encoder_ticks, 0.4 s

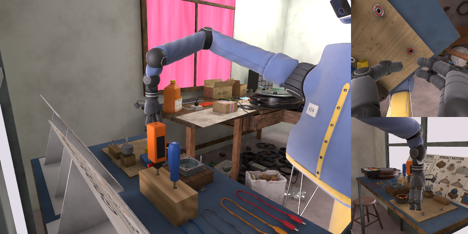R joints 124 47 -126 110 -73 17 -106, 727 -340 46, 1 -1 -100, -28 -96 0, 29, tips 0 -27 158, 15 25 160, -15 25 160. Torso joints 519. Base. Camera 686 665 401, -6 -96 -26, -100 7 0
3456,2582,613,3294,1216,2241,842,29,0,-27,158,15,25,160,-15,25,160,519,0,0,2048

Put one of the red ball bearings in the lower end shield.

3442,2578,611,3262,1222,2240,817,29,0,-26,158,15,25,160,-15,25,160,519,0,0,2048
